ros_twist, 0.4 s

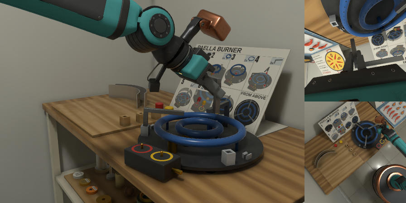R 749 20 181, 76 -4 -64, 6 100 1, 12. Camera 349 -535 327, 37 89 -25, 92 -39 0

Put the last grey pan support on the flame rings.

twist: {linear: {x: 0.000, y: -0.077, z: -0.128}, angular: {x: 0.00, y: -0.01, z: -0.05}}
gripper: {position: 0.000}
